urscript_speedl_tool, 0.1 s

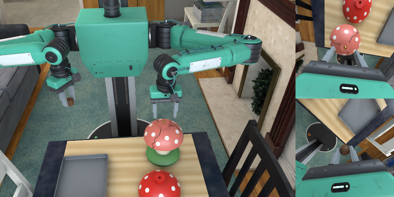R -306 618 795, 1 100 1, -52 1 -85, 31. L 58 669 771, 1 100 -1, -100 0 -7, 65. Base. Camera 908, -1 61 79, 100 1 0

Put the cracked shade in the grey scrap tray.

speedl(in_tool([-0.196, 0.113, -0.010, 0.01, 0.02, 0.08]), a=5) # right
rq_move(254) # right
speedl(in_tool([0.005, -0.002, 0.001, 0.00, 0.00, 0.00]), a=5) # left
rq_move(104) # left
set_base([0.000, 0.000, 0.00])
